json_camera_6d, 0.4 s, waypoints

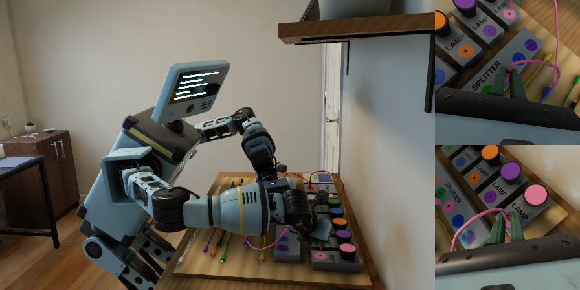R 289 273 1022, 47 57 67, 76 12 -64, 11. L 214 233 1197, 27 86 -44, -94 13 -31, 11. Base. Camera 631, -6 -97 -25
{"right": {"position": [0.289, 0.273, 1.022], "rotation": [0.444, -0.810, 0.383, 0.763, 0.119, -0.635], "gripper": 0.011}, "left": {"position": [0.214, 0.233, 1.197], "rotation": [0.212, -0.494, -0.843, -0.940, 0.132, -0.314], "gripper": 0.011}, "base": [0.000, 0.000, 0.000]}

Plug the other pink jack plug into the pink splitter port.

{"right": {"position": [0.290, 0.293, 1.027], "rotation": [0.445, -0.809, 0.383, 0.763, 0.119, -0.635], "gripper": 0.000}, "left": {"position": [0.215, 0.254, 1.202], "rotation": [0.213, -0.494, -0.843, -0.940, 0.131, -0.314], "gripper": 0.000}, "base": [0.000, 0.000, 0.000]}
